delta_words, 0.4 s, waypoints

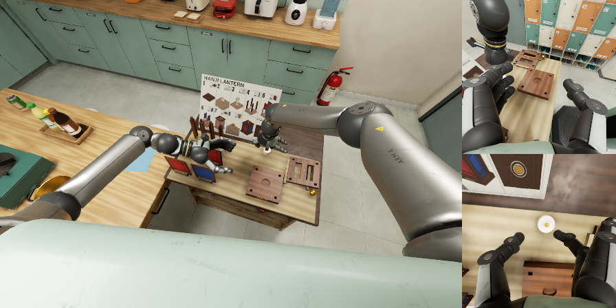R 175 765 516, 8 97 25, 99 -5 -14, 49, tips 0 -34 145, 23 100 132, 0 32 147, -23 100 132. L -6 596 348, 94 34 -4, -4 0 -100, 84, tips 0 52 145, 23 -50 146, 0 -50 146, -23 -50 146. Base. Head 6 58. Camera 851, 0 85 52, 100 0 0

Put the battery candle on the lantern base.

R right 21 down 50 away 11 tipaway 1 ccw 1 open 1t500500499i500503497m500500500r500503497 L right 0 tipaway 0 open 1t500500500i500500500m500500500r500500500 B500500500
